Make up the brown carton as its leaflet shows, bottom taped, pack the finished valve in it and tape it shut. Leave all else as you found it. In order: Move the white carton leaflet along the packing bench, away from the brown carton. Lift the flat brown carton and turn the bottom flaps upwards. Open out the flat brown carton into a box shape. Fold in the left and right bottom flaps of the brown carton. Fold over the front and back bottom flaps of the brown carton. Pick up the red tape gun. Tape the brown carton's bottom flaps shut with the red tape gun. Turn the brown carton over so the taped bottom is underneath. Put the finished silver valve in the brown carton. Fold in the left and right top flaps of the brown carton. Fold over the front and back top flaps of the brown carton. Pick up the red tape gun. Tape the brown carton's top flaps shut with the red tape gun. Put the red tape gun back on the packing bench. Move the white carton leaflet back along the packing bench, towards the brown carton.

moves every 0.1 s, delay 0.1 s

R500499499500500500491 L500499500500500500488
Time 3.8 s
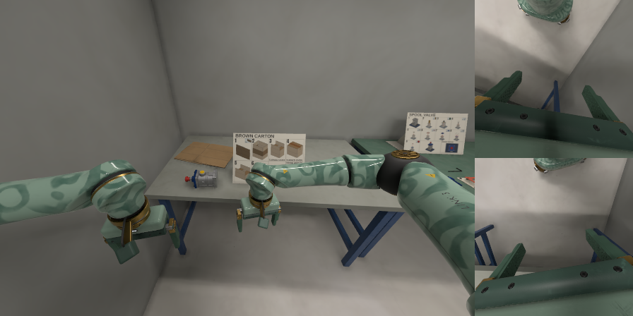C534 R519621335500600500402500480110e586547317 L449600304500600500402500480110e385537270 E489534

R500496496497507500500 L498488500499492501500
R500490491491518499483 L495472501497481502488
R499486487487524498500 L494461500496474502500
R498484486486526498491 L495458498496471502489
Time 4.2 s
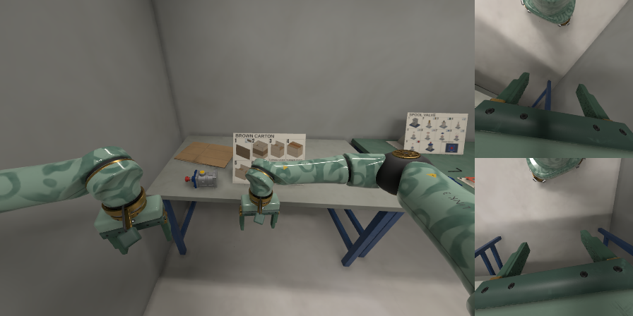C534 R518617331500599489400500502093e586547317 L447589305499600496410497456086e385532270 E489534

R497484486486526498500 L496459495496471502500
R497483486485526498490 L497460493496472502489
R497483487485525498500 L497463491496472501500
R497482488485525498490 L497466490496471500489
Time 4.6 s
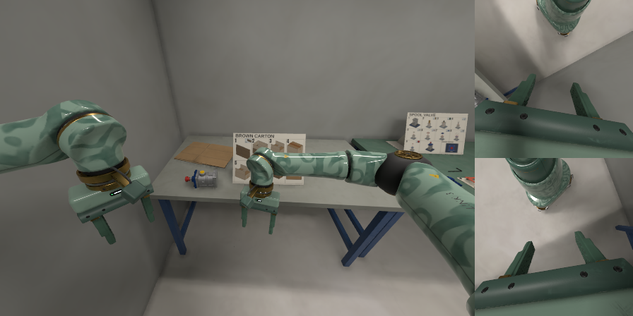C534 R517610326494595468409508540074e587548316 L445572302500600490438492422064e385524268 E489534

R498483490485525499500 L497471489497472500500
R498483494485525499490 L497475488498472500491
R498481498485525500500 L496479489498472500500
R496479502486525500496 L494482489498472500491
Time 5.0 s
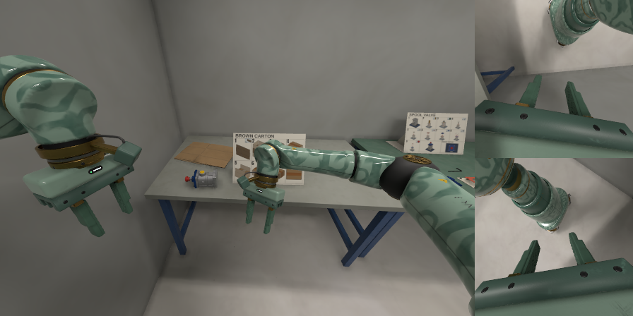C534 R516602323480585452430522568054e590550315 L443560297505599488477489403044e382522264 E489534

R495475508487526500500 L494485490498471500500
R493470512488527501500 L493489491498471500491
R491464516489527501500 L493492492498471500500
R489459519490527501500 L492494493499471500492
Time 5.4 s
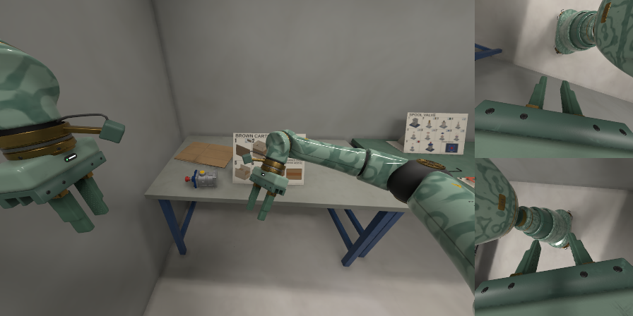C534 R513589328459576449462537585050e594550313 L440555293511599489521486403026e378522259 E489534

R488453521489527502500 L492497494499472501500e492509491
R489449521488527503500 L492499494499472501491
R492461516492519502500 L492501496499472501500
R497483507497508501500 L492502498498472501492
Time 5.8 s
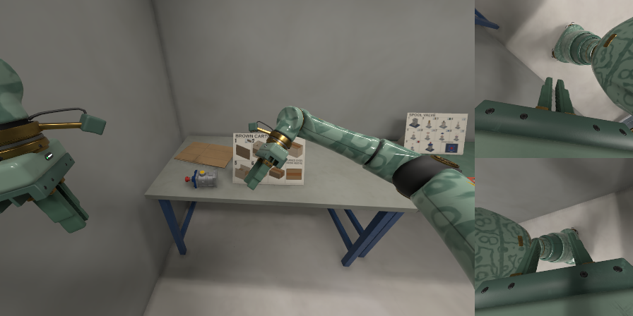C534 R508569337440567457493550587050e595547313 L437555291514599493560486421008e375526255 E489534

R499496501 L492504499498471501500
R500500499500500501500 L493506501499471501500
L493508503499472502500
L493511505498472502500
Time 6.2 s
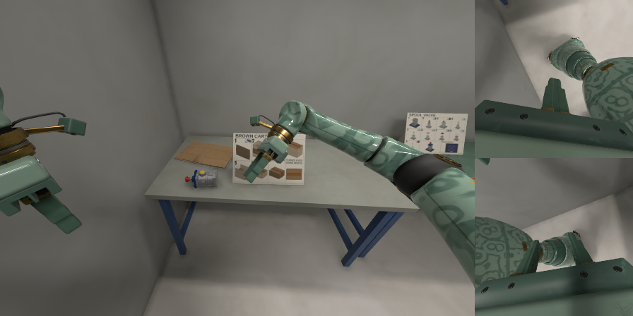C534 R508568337438566458494550586050e595547313 L433557292515599497588485455000e373530252 E489534

L494514508498471503500
R500500500 L494516511498471504500
L494520514498472505500
L494524516498472505500
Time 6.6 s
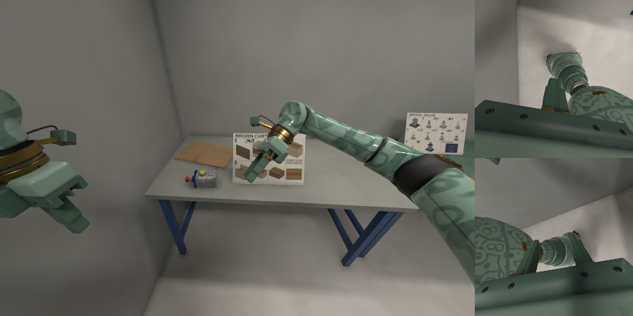C534 R508568337438566458494550586050e595547313 L430565297510599499599490498000e373533253 E489534

L493528518499472506500
L491530519500473508500
L493523514500480507500
L498510505
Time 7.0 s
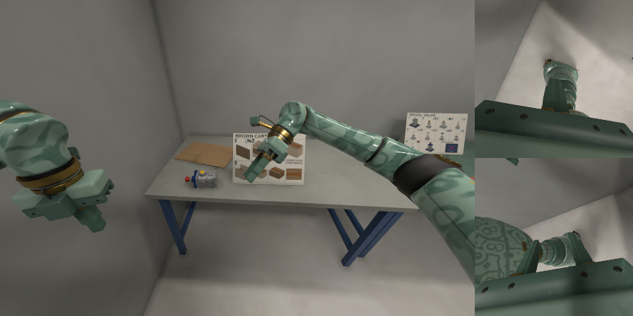C534 R508568337438566458494550586050e595547313 L427577304501600499593500536000e375538257 E489534

L500501500501498501500
L500499499
hold
E506509
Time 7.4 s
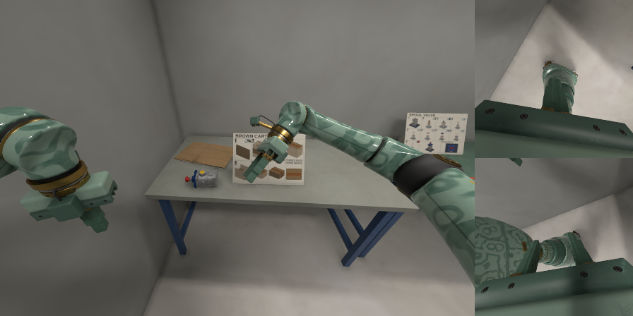C534 R508568337438566458494550586050e595547313 L427577304500600500593500537000e375538257 E489534

E520529
E532548
E534550
hold
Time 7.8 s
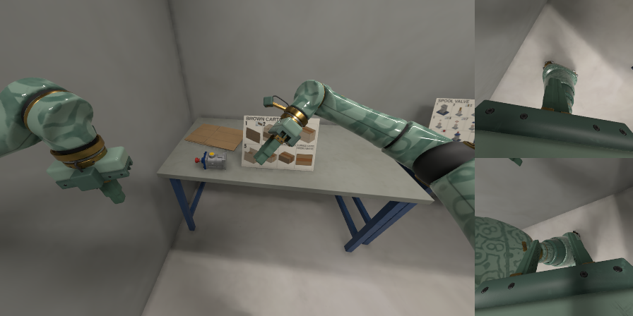C543 R520566338434566464503550587050e603544305 L435574314500600500596500527000e378535272 E495543

hold
hold
hold
hold
hold
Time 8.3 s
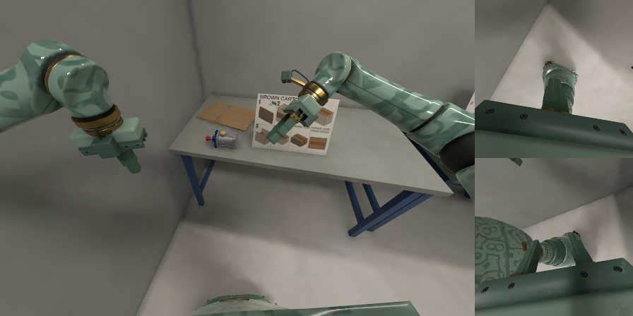C546 R524565338433566467507550586050e606543302 L439573318500600500597500523000e380534278 E497546

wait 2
B501499500
B502497500
B504496500
B506495499
B507493499
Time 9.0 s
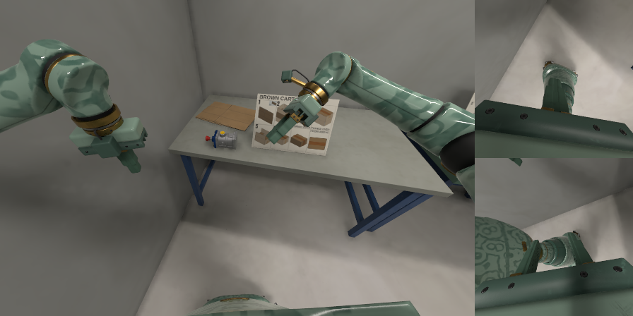C546 R524565338433566467507550586050e607543302 L439573318500600500597500523000e380535279 E497546

B508491499
B510490499
B512488499
B513487499
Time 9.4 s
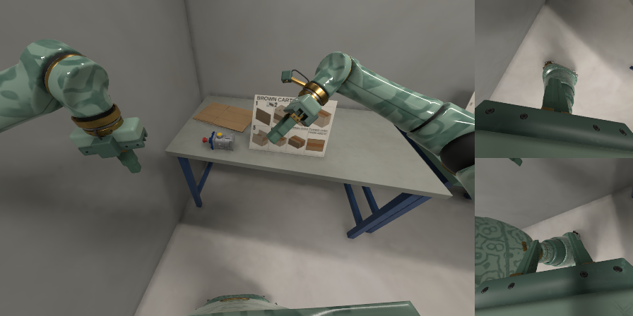C546 R524564338433566467507550586050e607543303 L439573318500600500597500523000e381535279 E497546

B514485498
B515484498
B517483498
B518482498
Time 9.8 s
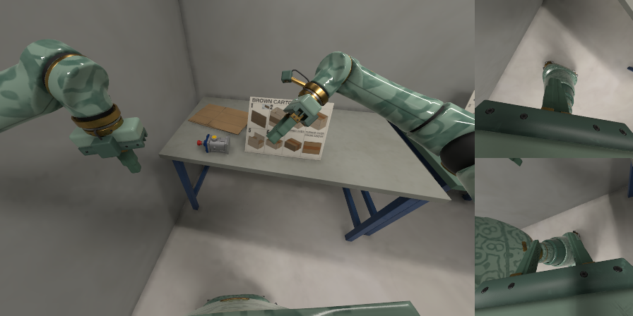C546 R524565338433566467507550586050e607543303 L439573318500600500597500523000e381535279 E497546

B519480498
B520479498
B521478498
B522477498
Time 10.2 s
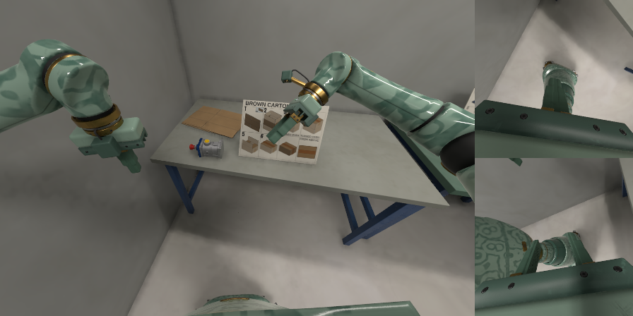C546 R524565338433566467507550586050e607543303 L439573318500600500597500523000e381535280 E497546

B523476497
B524475497
B525475497
B526474497
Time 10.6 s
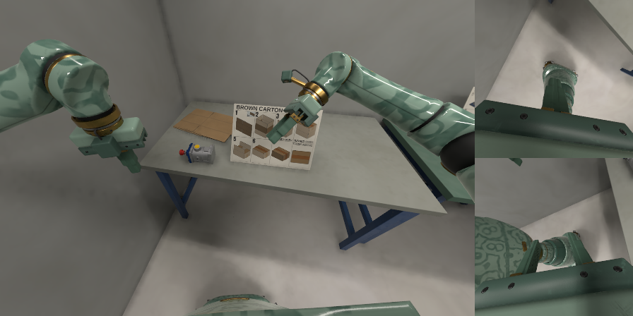C546 R524565338433566467507550586050e608543303 L439573318500600500597500523000e381535280 E497546

B526473498
B526472498
B527472497
B527472497
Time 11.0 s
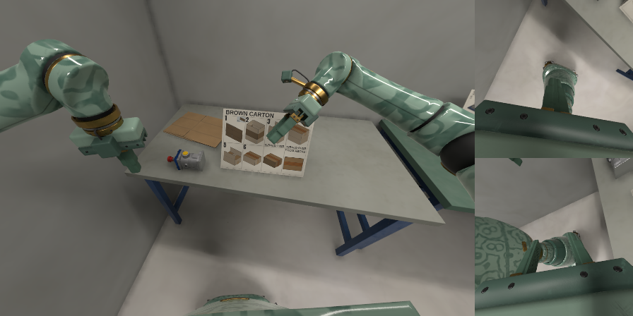C546 R524565338433566467507550586050e608543303 L439573318500600500597500523000e382535280 E497546

B528471497
B528471497
B528471497
B528471497
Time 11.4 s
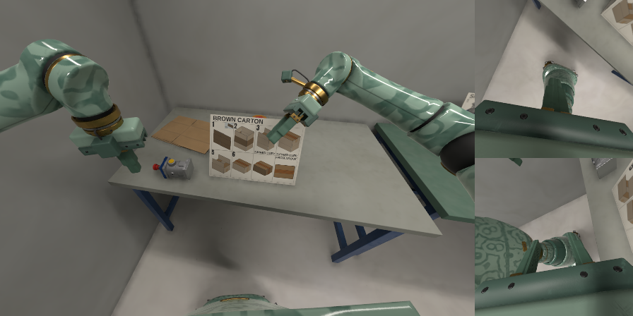C546 R524565338433566467507550586050e608543303 L439573318500600500597500523000e382535280 E497546

B528471497
B528471497
B528471497
B527472497
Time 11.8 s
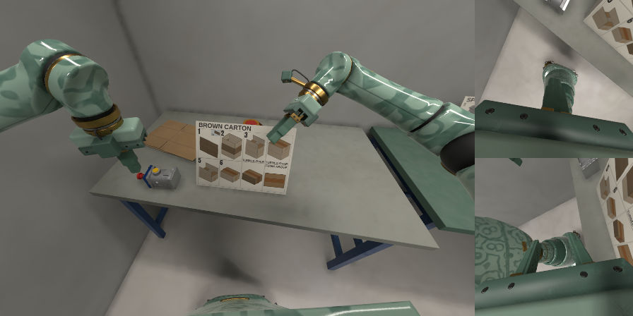C546 R524565338433566467507550586050e608543303 L439573318500600500597500523000e382534280 E497546

B527473497
B527473497
B526473497
B525473497
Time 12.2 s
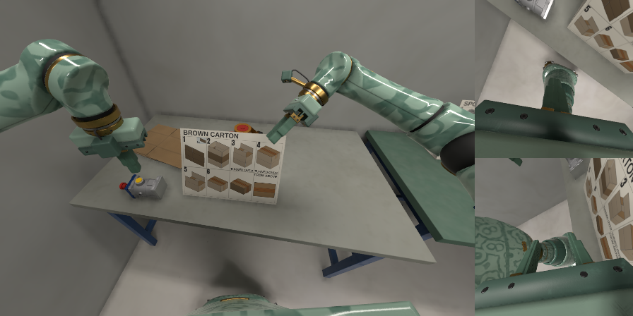C546 R524565338433566467507550586050e608543303 L439573318500600500597500523000e382534280 E497546

B524474497
B524475497
B523476498
B522477498
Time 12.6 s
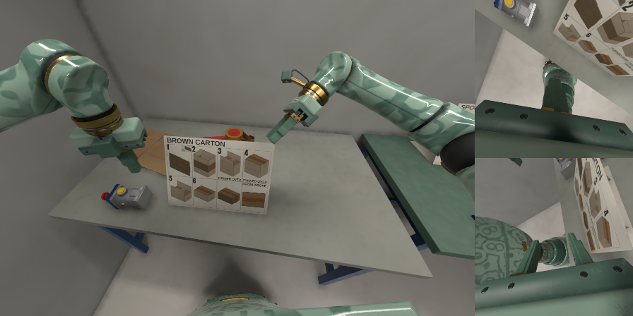C546 R524565338433566467507550586050e607543303 L439573318500600500597500523000e381535279 E497546

B521478498
B520480498
B520481498
B518482498
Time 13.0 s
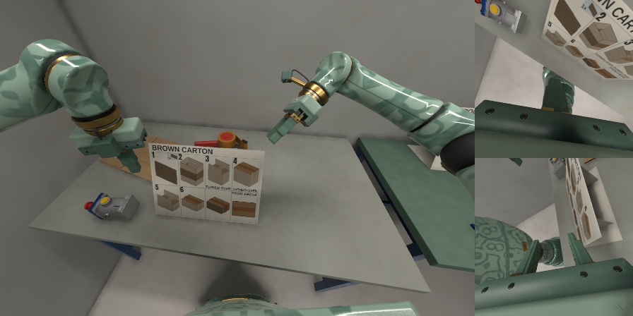C546 R524565338433566467507550586050e607543303 L439573318500600500597500523000e381535279 E497546

B516483498
B515484498
B514485498
B513486499
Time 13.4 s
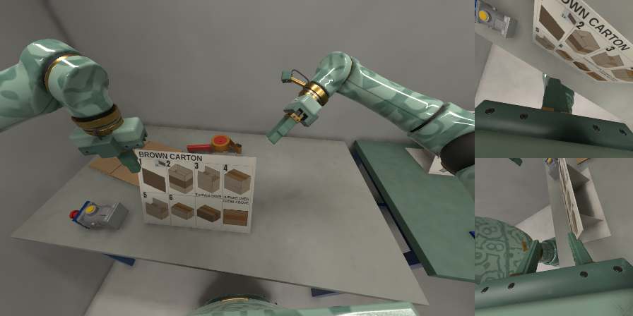C546 R524565338433566467507550586050e607543303 L439573318500600500597500523000e381535279 E497546

B512488499
B510490499
B508491499
B507493499
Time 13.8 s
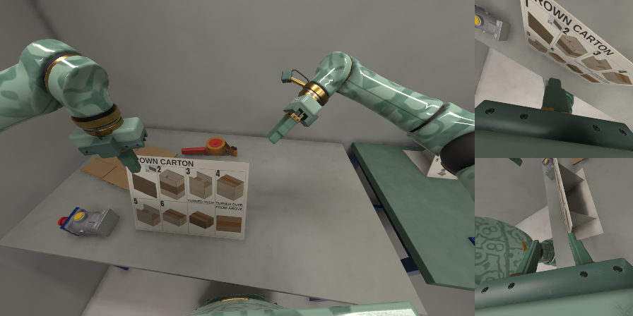C546 R524565338433566467507550586050e607543302 L439573317500600500597500523000e380534278 E497546

B506495499
B504496499
B502497500
hold
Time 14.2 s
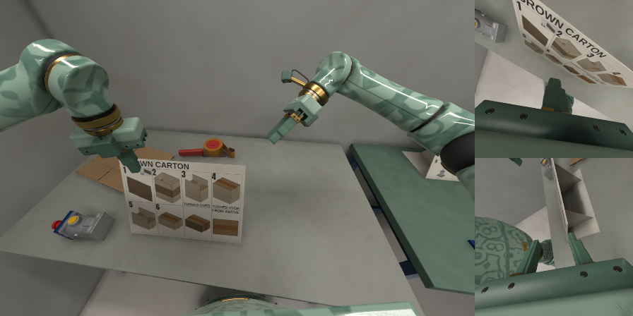C546 R524565338433566467507550586050e606543301 L439573317500600500597500523000e380534278 E497546

hold
hold
hold
hold
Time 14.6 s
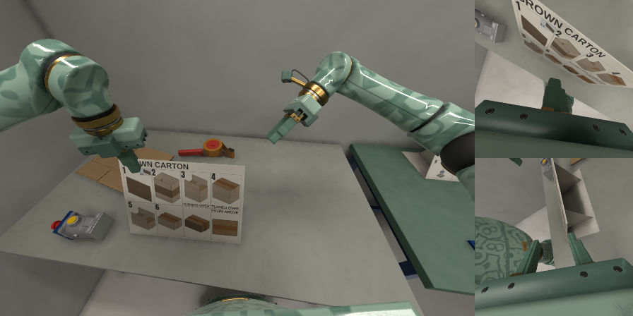C546 R524565338433566467507550586050e606543302 L439573318500600500597500523000e380534278 E497546

hold
R479506502500497501500
R457514505499494501500
R448518504499493500500
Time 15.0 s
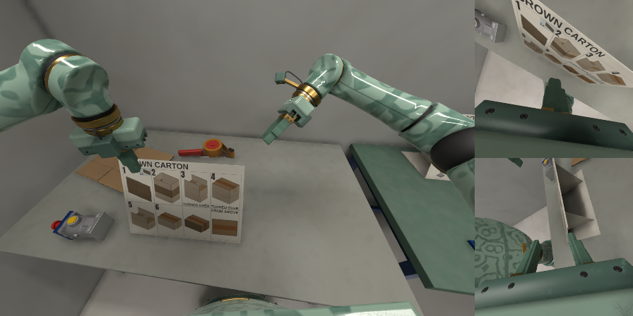C546 R515568339434565463502551586050e598544306 L439573318500600500597500523000e380535278 E497546

R449519501499494498500
R451520498500495496500
R451521498500497495500
R449518503501502497500
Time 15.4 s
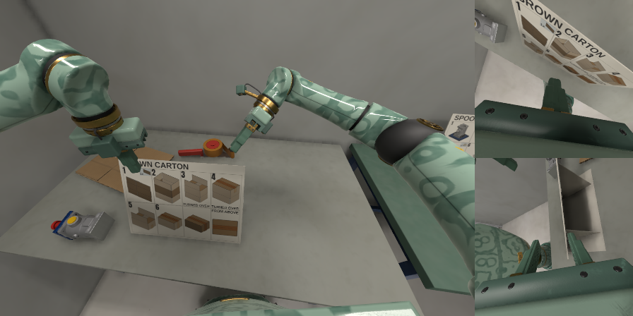C546 R493576339440568457498552585050e578546313 L439573318500600500597500523000e380534278 E497546

R447514507502505499500
R447509510502508502500
R448507511502509504500
R456511505501507504500
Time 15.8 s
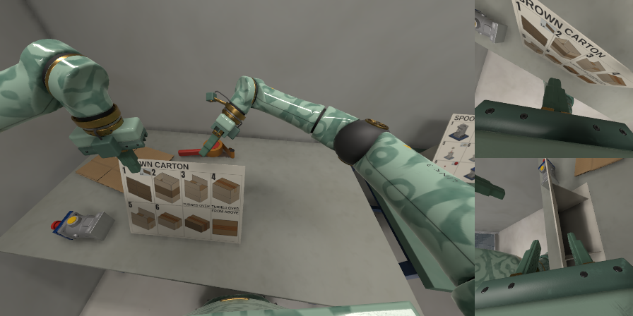C546 R470581343436568464505551586050e559549314 L439573318500600500597500523000e380534278 E497546

R467514498501505502500
R483509497
R495503499501501501500
hold
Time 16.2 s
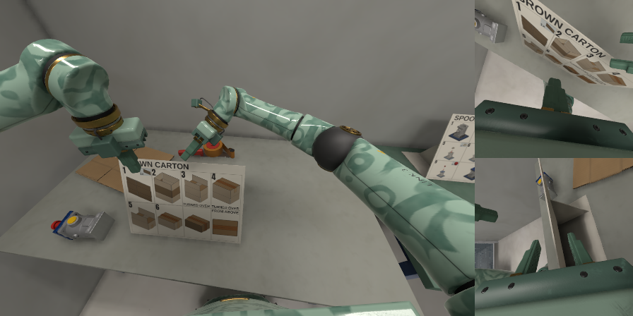C546 R461585343433566467508550586050e553551313 L439573318500600500597500523000e380534278 E497546

hold
R493506496
R486513493
R483517491
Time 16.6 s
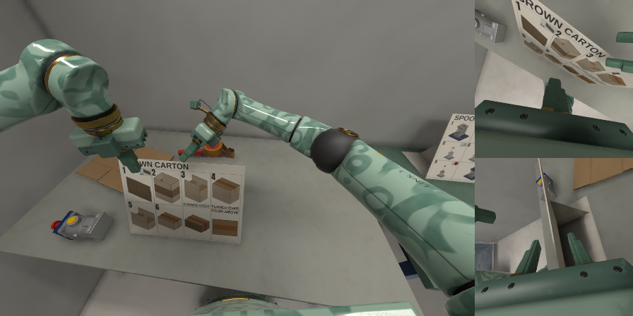C546 R458588341433566468507550586050e551553313 L439573318500600500597500523000e380535278 E497546

R483517491500500500494
R485515492
R487512493
R493506496
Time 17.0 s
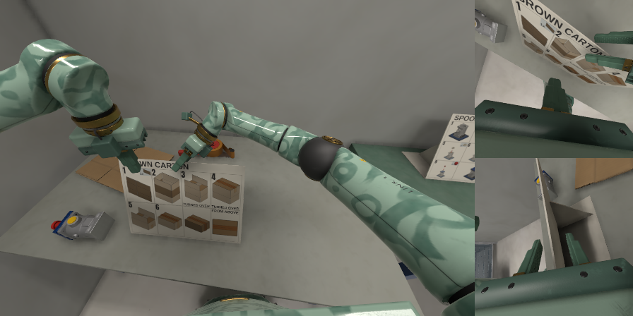C546 R451595338433566467507550586044e545556311 L439573318500600500597500523000e380534278 E497546

hold
R500500499
R500500500500500500477
hold
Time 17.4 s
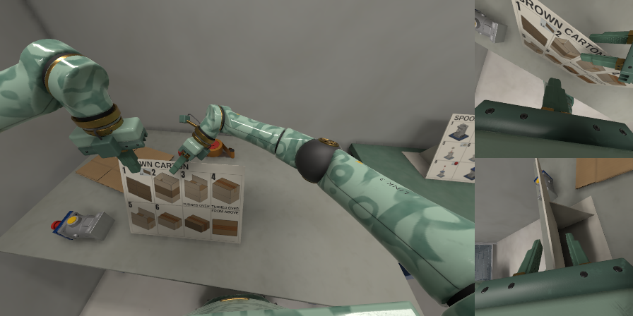C546 R451596338433566467507550586021e544557310 L439573318500600500597500523000e380534278 E497546

hold
hold
R501499499500500500479
hold
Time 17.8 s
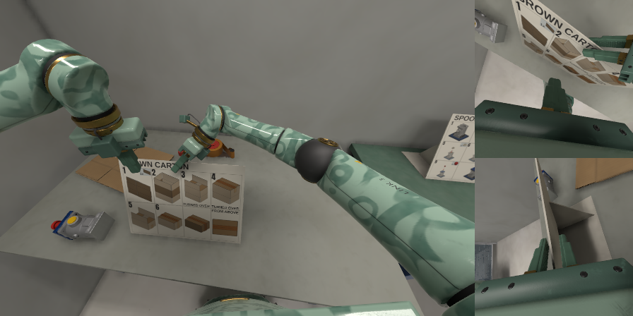C546 R451595337433566467507550586003e544556310 L439573318500600500597500523000e380535278 E497546

hold
R500500500
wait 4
R500492500
R500481500
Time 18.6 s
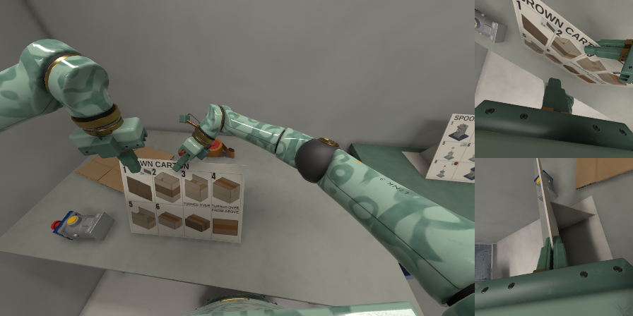C546 R451595338433566468508550586003e545556311 L439573318500600500597500523000e380534278 E497546

R500465499
R501454499
R504452500
R510459502500501501500
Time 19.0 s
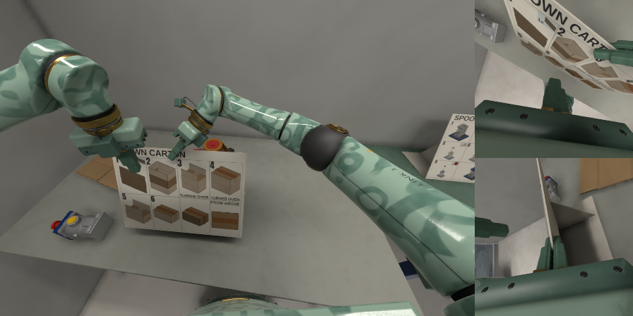C546 R452577338433567468508550586003e547547313 L439573318500600500597500523000e380535278 E497546

R521470506500506501500
R534480509499510501500
R545490511499512501500
R552496513499513500500
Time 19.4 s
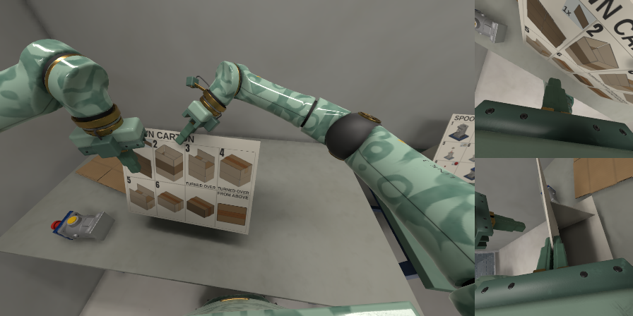C546 R465568342428566478519549585003e564545315 L439573318500600500597500523000e380535278 E497546

R555499514499513500500e553509493
R554499514499513500500
R554500514499513500500
R554500513499513500500
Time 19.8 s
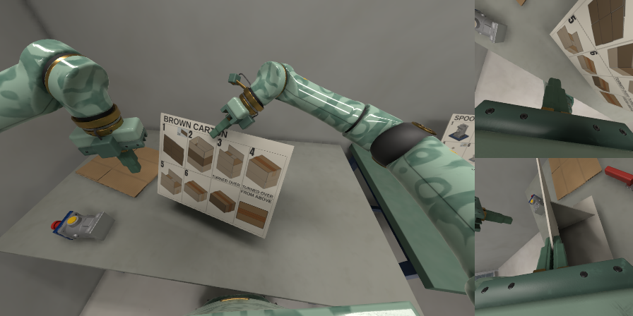C546 R489568348425566493537550579003e587548310 L439573318500600500597500523000e380535278 E497546

R555500514499513500500
R555500514500513500500
R555499514500514500500
R555499514499514500500
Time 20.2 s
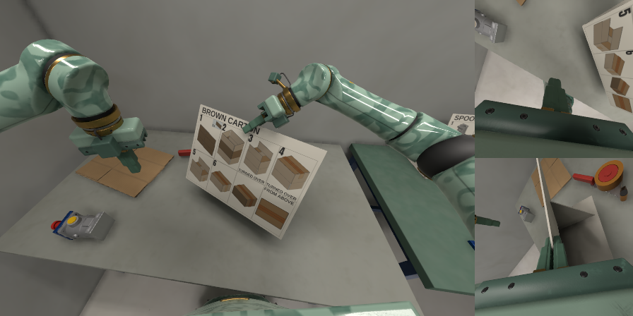C546 R513568355425566509552549569003e606549301 L439573318500600500597500523000e380535278 E497546

R555499514499513500500
R555499515500514500500
R555500514500514500500
R555499514499514500500
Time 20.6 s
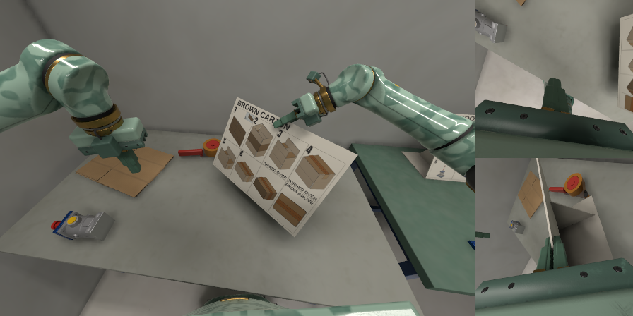C546 R538568362429566525566550557003e618548291 L439573318500600500597500523000e380535278 E497546

R555499513499513500500
R555499514500514500500
R555499514500514500500
R556499514499514500500
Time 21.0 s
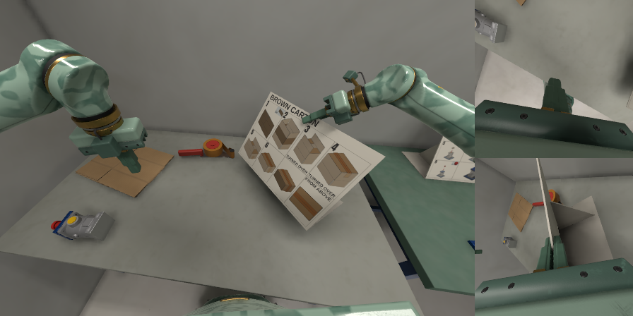C546 R562568368436566539576550541003e626546282 L439573318500600500597500523000e380535278 E497546

R556499513499514500500
R556499513500514500500
R555499513501514500500
R556499514500514500500
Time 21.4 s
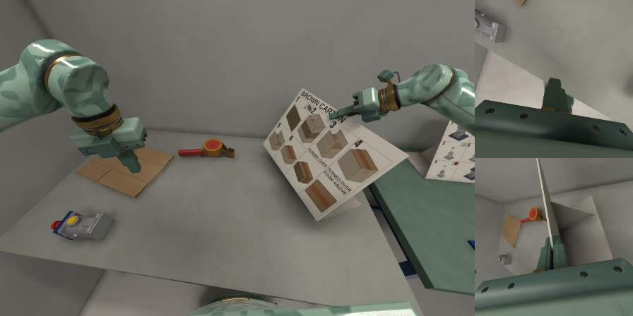C546 R587568374446566551583550524003e630544276 L439573318500600500597500523000e380535278 E497546

R556499513500514500500
R556498513500514500500
R556498513500514500500
R556498513500514501500
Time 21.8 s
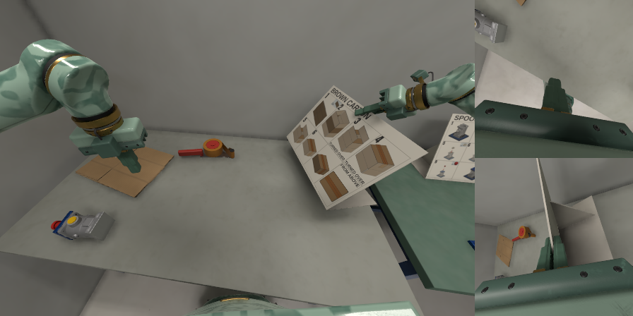C546 R612568381458567561587550506003e630543276 L439573318500600500597500523000e380535278 E497546

R556499513500515500500
R552498512500514500500
R531499507501508500500
hold
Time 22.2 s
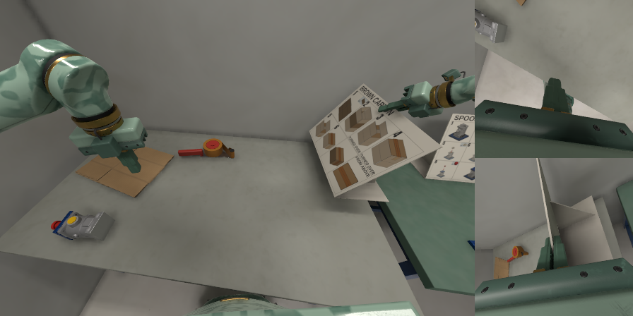C546 R633568385469566568586550490003e628542280 L439573318500600500597500523000e380535278 E497546

R499498500
hold
R498502500500500501500
R497518500
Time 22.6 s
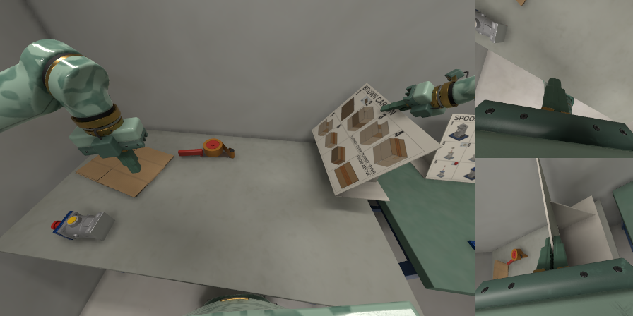C546 R633569386469566568586550490003e628542280 L439573318500600500597500523000e380535278 E497546

R495534500
R496540499
R497538498
R499532497
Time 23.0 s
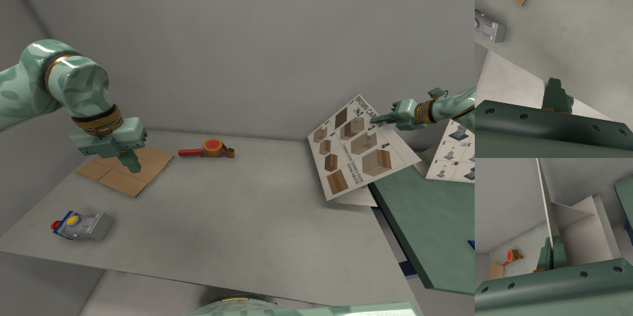C546 R632585386469566569586550490003e627549279 L439573318500600500597500523000e380535278 E497546

R500526498
R500518499
R499512499499500500514
R500505499500500500507
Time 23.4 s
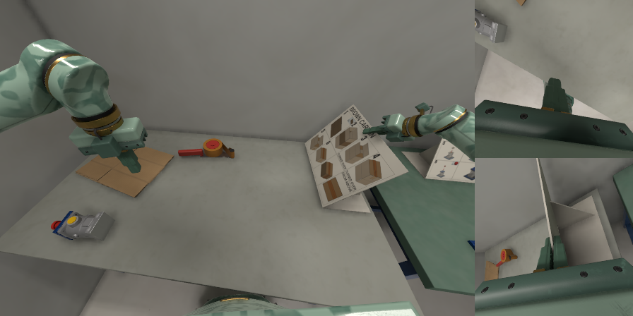C546 R632594386469566568586550490005e626553280 L439573318500600500597500523000e380535278 E497546

hold
hold
R499500499500500500525
hold
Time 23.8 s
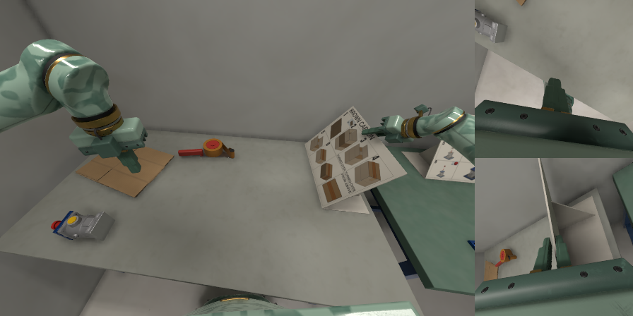C546 R632595386469566568586550490027e626553280 L439573318500600500597500523000e380535278 E497546

hold
hold
R501498499499500500516
R502494495
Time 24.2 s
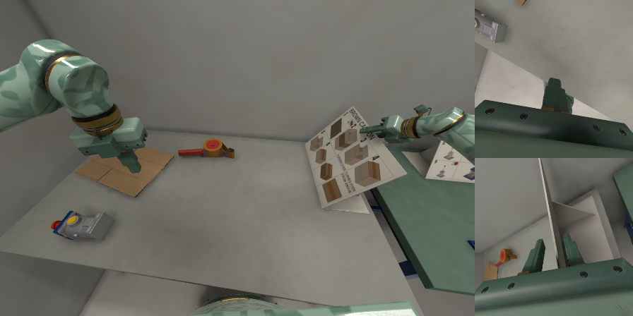C546 R632595386469566568586550490051e626553280 L439573318500600500597500523000e380535278 E497546

R504487490500500500500
R509476481
R512467473
R512462471
